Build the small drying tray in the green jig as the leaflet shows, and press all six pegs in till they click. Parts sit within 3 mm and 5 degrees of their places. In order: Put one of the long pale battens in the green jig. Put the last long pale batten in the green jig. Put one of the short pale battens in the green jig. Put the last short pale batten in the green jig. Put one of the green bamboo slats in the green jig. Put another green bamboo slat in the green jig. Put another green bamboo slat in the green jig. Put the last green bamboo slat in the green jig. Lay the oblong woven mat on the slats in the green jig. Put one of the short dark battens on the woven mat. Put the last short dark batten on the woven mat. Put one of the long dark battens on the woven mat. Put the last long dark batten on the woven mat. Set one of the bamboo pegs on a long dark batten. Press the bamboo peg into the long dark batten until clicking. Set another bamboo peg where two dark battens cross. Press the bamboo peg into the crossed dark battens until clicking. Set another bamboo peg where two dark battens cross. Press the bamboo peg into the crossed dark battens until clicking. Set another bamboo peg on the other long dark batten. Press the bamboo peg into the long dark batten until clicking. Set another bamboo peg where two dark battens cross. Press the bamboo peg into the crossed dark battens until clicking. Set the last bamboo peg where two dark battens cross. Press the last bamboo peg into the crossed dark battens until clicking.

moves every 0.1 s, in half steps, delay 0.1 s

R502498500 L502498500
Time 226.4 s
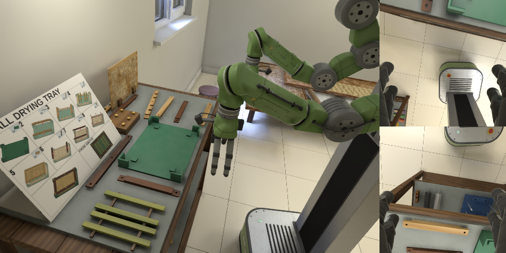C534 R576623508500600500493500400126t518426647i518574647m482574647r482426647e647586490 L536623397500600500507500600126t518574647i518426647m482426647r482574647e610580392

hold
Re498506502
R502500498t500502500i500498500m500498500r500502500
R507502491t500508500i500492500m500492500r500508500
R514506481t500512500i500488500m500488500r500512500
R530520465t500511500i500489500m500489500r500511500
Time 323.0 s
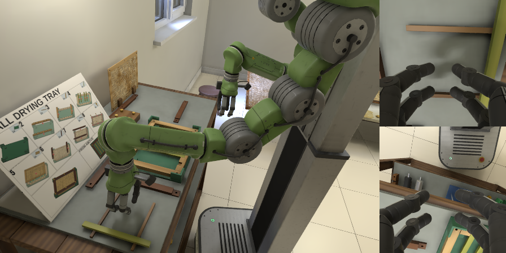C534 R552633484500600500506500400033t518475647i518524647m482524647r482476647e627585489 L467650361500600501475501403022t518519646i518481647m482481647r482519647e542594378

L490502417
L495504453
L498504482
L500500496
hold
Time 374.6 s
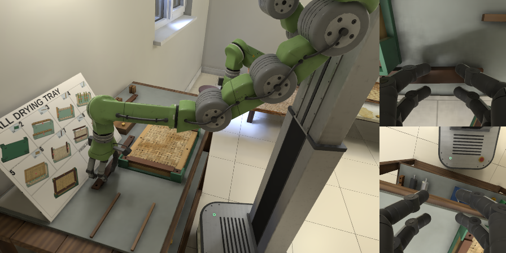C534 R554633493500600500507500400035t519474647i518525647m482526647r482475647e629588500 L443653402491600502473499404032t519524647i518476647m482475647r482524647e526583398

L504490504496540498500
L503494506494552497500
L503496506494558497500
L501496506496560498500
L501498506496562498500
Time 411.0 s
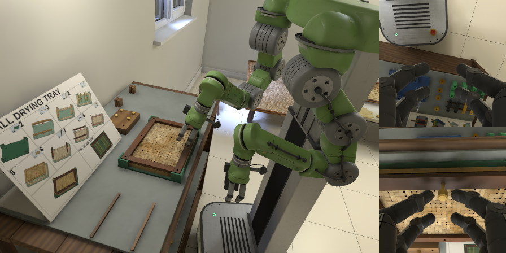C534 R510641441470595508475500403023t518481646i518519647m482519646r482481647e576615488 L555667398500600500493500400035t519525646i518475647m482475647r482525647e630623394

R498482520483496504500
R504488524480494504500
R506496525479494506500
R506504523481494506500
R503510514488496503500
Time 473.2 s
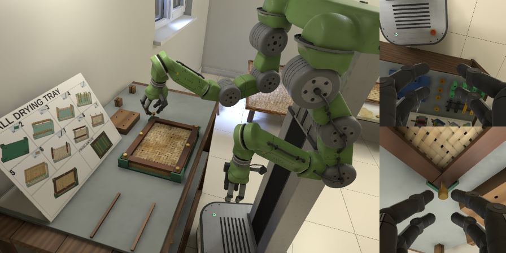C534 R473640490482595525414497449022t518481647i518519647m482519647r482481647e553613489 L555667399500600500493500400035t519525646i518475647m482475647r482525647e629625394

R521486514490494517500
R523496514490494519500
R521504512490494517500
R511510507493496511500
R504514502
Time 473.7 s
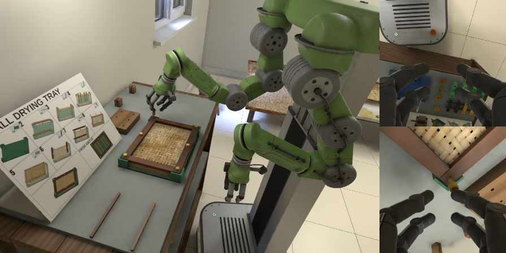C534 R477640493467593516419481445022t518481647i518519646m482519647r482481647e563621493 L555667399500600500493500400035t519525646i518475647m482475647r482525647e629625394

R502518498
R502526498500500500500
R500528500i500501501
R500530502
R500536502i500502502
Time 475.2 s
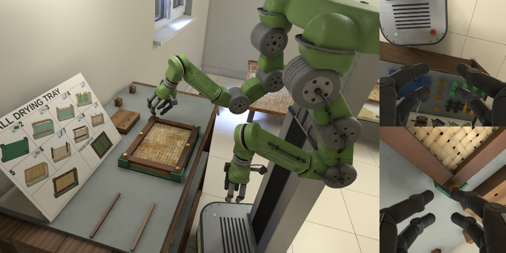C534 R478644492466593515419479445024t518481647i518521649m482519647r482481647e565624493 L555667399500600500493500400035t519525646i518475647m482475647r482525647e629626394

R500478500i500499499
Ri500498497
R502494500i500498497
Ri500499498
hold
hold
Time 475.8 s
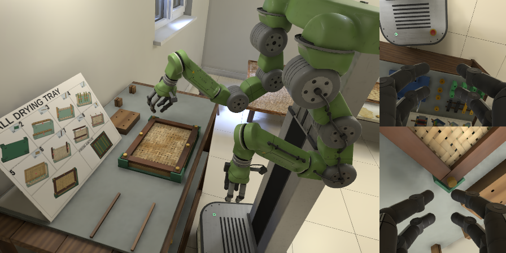C534 R477641493467593516419480445022t518481647i518519647m482519647r482481647e564622493 L555667399500600500493500400035t519525646i518475647m482475647r482525647e629625394

hold
R511496507t500495500i500505500m500505500r500495500
R527494515t500489500i500511500m500511500r500489500
R554504522502496498500t500484500i500516500m500516500r500484500
R582518526504490496500t500486500i500515500m500515500r500485500e585508513
R602526522507476491500t500491500e601500512 Le500500500
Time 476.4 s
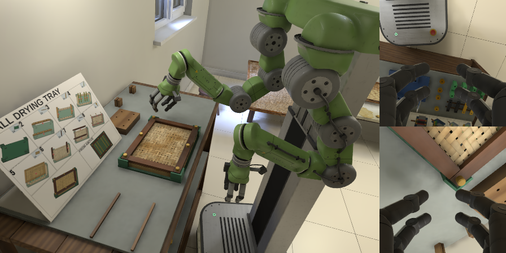C534 R485641496467593516420481443046t518468647i518530647m482531647r482470647e574623495 L555667399500600500493500400035t519525646i518475647m482475647r482525647e629625394

R611526511510464483500
R610524501508456479500
R609522495506454477500
R611524491506454477500r500499500
R614526487504454476500e591488511
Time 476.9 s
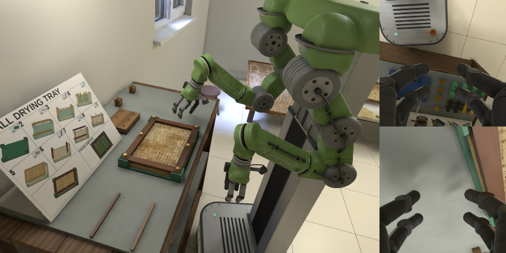C534 R513647498476596512442496419059t518462647i518537647m482538647r482463647e600620498 L555667399500600500493500400035t519525646i518475647m482475647r482525647e629625394

R618528488500452476500e587500511 Le502498500
R616532487498448476500e586498509
R608536489496446476500e582494506
R598542490494446477500e570498501 Le500496500
R579548492494452479500e559502494
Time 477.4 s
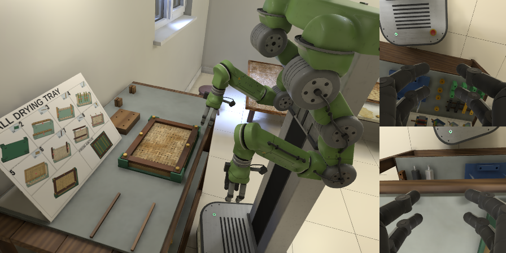C534 R543655495491599505484503401059t518462647i518537647m482538647r482462647e622619500 L555667399500600500493500400035t519525646i518475647m482475647r482525647e629626394

R561552494494462483500
R537548496495478489500
R516534498498490496500
R502520498
hold
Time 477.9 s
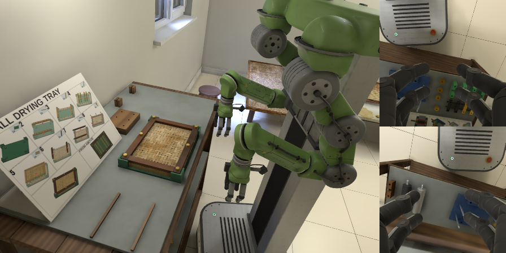C534 R554666494499600500507500400059t518462647i518537647m482538647r482462647e629619499 L555667399500600500493500400035t519525646i518475647m482475647r482525647e629625394

hold
hold
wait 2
R498500502
hold
hold
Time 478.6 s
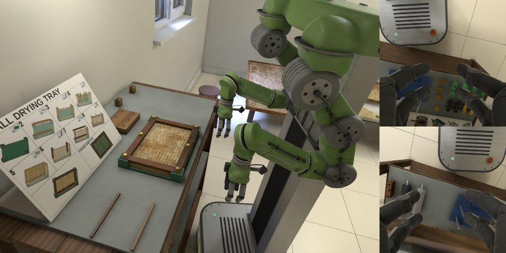C534 R554666494500600500507500400059t518462647i518537647m482538647r482462647e629619499 L555667399500600500493500400035t519525646i518475647m482475647r482525647e629625394

hold
hold
hold
hold
hold
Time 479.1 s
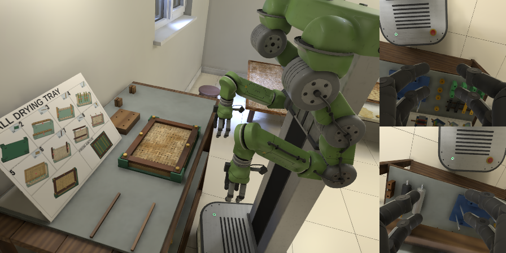C534 R554666494500600500507500400059t518462647i518537647m482538647r482462647e629619499 L555667399500600500493500400035t519525646i518475647m482475647r482525647e629625394

hold
hold
hold
hold
hold
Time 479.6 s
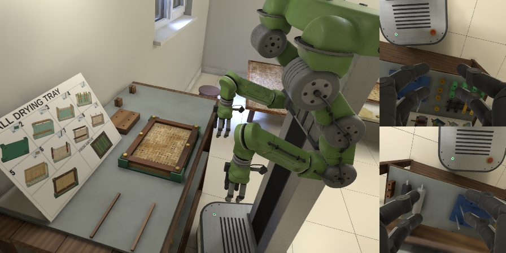C534 R554666494500600500507500400059t518462647i518537647m482538647r482462647e629619499 L555667399500600500493500400035t519525646i518475647m482475647r482525647e629625394

done
